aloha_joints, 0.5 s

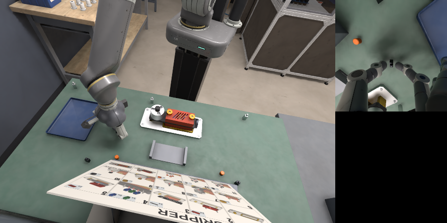R joints 7 47 -1 103 -8 34 94, 594 -68 35, 0 0 -100, -36 -93 0, 21, tips 0 -23 176, 30 124 157, 0 21 178, -30 125 157. Torso joints 863. Base. Camera 817 231 641, -56 -22 -80, -47 88 9
[0.115, 0.820, -0.014, 1.805, -0.133, 0.599, 1.649, 0.14, 0.000, -0.023, 0.176, 0.030, 0.124, 0.157, 0.000, 0.021, 0.178, -0.030, 0.125, 0.157, 0.863, 0.000, 0.000, 0.000]

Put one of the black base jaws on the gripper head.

[0.115, 0.819, -0.014, 1.806, -0.132, 0.598, 1.650, 0.07, 0.000, -0.018, 0.176, 0.030, 0.125, 0.157, 0.000, 0.014, 0.178, -0.030, 0.125, 0.157, 0.863, 0.000, 0.000, 0.000]
